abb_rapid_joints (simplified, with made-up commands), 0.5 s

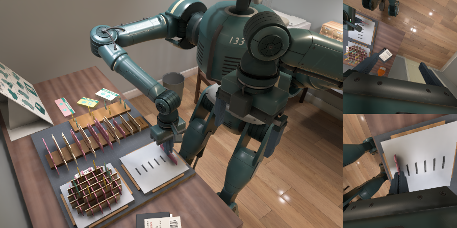R joints 91 15 -112 113 -97 69 18, 329 -8 58, 0 1 -100, 99 -16 0, 2. L joints 133 57 -104 103 -62 107 -133, 395 284 383, 0 0 -100, 0 100 0, 110. Torso joints 389. Base. Camera 778 477 771, -53 -56 -64, -73 69 0
T_ROB_R: MoveAbsJ [91.3,14.7,-112.0,112.7,-97.4,69.1,18.4], v10, fine, tool0;
T_ROB_R: g_MoveTo 1.6;
T_ROB_L: MoveAbsJ [132.7,57.4,-103.6,103.0,-62.5,106.9,-132.9], v10, fine, tool0;
T_ROB_L: g_MoveTo 110.0;
Set_torso [389.4];
Set_base [0.0,0.0,0.0];

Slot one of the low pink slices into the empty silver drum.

T_ROB_R: MoveAbsJ [91.4,14.8,-112.0,112.8,-97.4,69.1,18.4], v10, fine, tool0;
T_ROB_R: g_MoveTo 18.6;
Set_base [-0.1,0.0,0.0];
